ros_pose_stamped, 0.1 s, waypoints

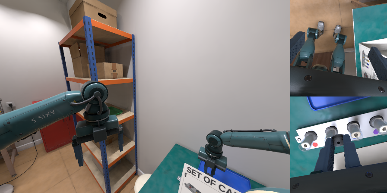R 302 -515 128, 0 0 -100, -93 -36 0, 17. L 415 -43 372, 0 0 -100, 0 -100 0, 110. Base. Camera 112 -44 633, 86 -45 -24, -47 -88 0
right_pose: {position: {x: 0.3019, y: -0.5154, z: 0.1277}, orientation: {x: -0.826, y: 0.564, z: 0.001, w: 0.001}}
right_gripper: {position: 0.0169}
left_pose: {position: {x: 0.4145, y: -0.0434, z: 0.3718}, orientation: {x: -1.000, y: -0.001, z: -0.001, w: 0.000}}
left_gripper: {position: 0.1100}
base: {forward: 0.0000, left: 0.0000, turn_left: 0.000}

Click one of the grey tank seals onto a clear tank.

right_pose: {position: {x: 0.3432, y: -0.4886, z: 0.1337}, orientation: {x: -0.825, y: 0.565, z: 0.000, w: 0.000}}
right_gripper: {position: 0.0002}
left_pose: {position: {x: 0.4145, y: -0.0434, z: 0.3713}, orientation: {x: -1.000, y: 0.000, z: 0.000, w: 0.000}}
base: {forward: -0.0001, left: -0.0002, turn_left: 0.001}
